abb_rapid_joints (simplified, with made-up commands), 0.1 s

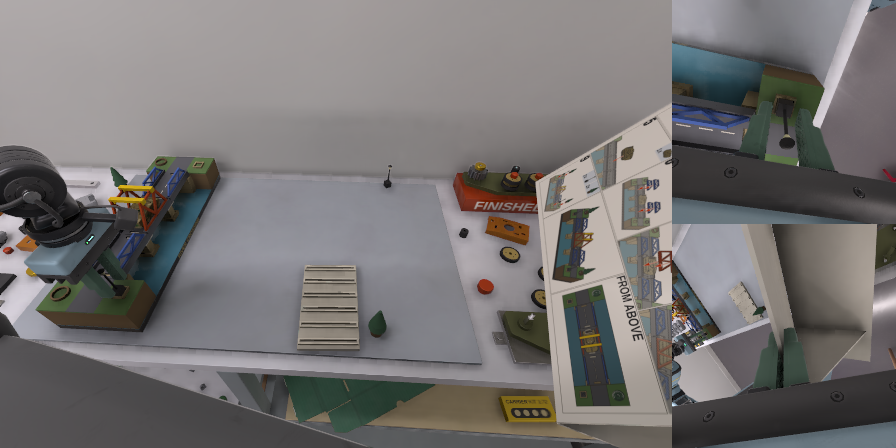R joints 128 62 -83 79 -56 102 -146, 479 -365 1256, 5 51 -86, -7 -86 -51, 3. L joints 79 92 -73 121 -93 81 -49, 324 461 959, -3 -2 -100, -98 -20 4, 25. Torso joints 480. Base. Head 15 46. Camera 139 21 1402, 67 18 -72, 26 -97 0
T_ROB_R: MoveAbsJ [127.7,62.1,-82.9,79.4,-56.2,101.5,-145.9], v10, fine, tool0;
T_ROB_R: g_MoveTo 2.7;
T_ROB_L: MoveAbsJ [78.6,92.3,-73.1,120.9,-92.8,81.4,-49.5], v10, fine, tool0;
T_ROB_L: g_MoveTo 25.3;
Set_torso [479.8];
Set_base [0.0,0.0,0.0];
Set_head [15.0,46.0];

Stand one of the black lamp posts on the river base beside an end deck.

T_ROB_R: MoveAbsJ [127.7,62.2,-82.9,79.4,-56.1,101.5,-146.0], v10, fine, tool0;
T_ROB_R: g_MoveTo 3.3;
T_ROB_L: MoveAbsJ [81.2,93.1,-68.9,121.6,-89.0,87.2,-49.7], v300, fine, tool0;
Set_base [0.0,-0.1,0.0];
